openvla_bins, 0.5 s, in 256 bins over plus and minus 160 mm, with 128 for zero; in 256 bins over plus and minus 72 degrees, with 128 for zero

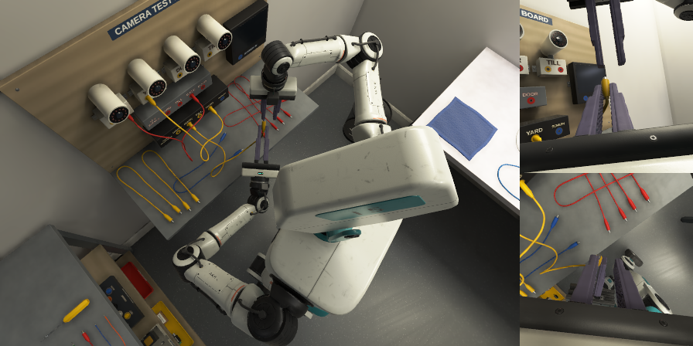R 30 -190 927, -4 34 94, 100 2 3, 26. L 12 -151 975, 7 -100 -5, 100 7 2, 12. Base. Camera 1038, 4 -34 -94

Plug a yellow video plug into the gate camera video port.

131 132 121 128 128 128 51 69 140 73 110 127 105 0 128 128 128
